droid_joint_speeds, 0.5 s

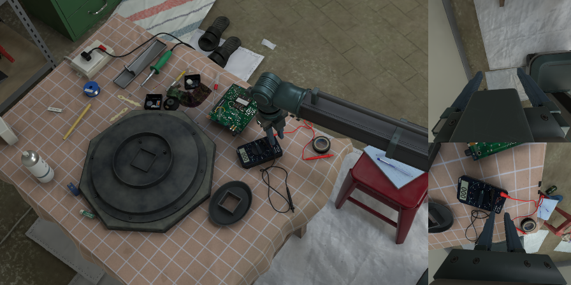R joints -10 193 203 0 -94 -154, 819 -36 82, -7 -2 -100, -28 -96 4, 20. L joints 47 45 45 0 -90 -47, 384 532 81, 0 0 -100, 0 -100 0, 80. Torso joints 449. Camera 347 538 1384, 40 -30 -86, -76 -64 -13

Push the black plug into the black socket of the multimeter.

[0.00, -0.042, -0.042, 0.00, 0.00, 0.00, 0.00, 0.00, 0.000, 0.000, 0.00, 0.00, 0.00, 0.00, 0.000]
